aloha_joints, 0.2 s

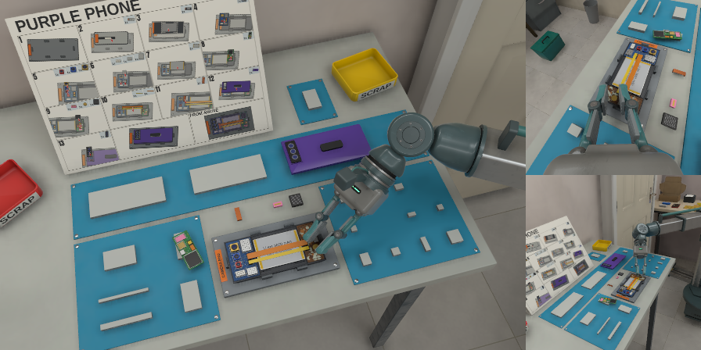R joints 34 90 162 150 51 -66 109, 861 -345 41, 74 36 -57, 44 -90 0, 18. Torso joints 531. Base. Camera 1011 -22 813, -10 -52 -85, -97 24 -4
[0.586, 1.575, 0.162, 0.150, 0.885, -1.145, 1.905, 0.19, 0.531, 0.000, 0.000, 0.000]

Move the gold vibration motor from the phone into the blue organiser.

[0.586, 1.565, 0.162, 0.150, 0.889, -1.138, 1.896, 0.19, 0.531, 0.000, 0.000, 0.000]
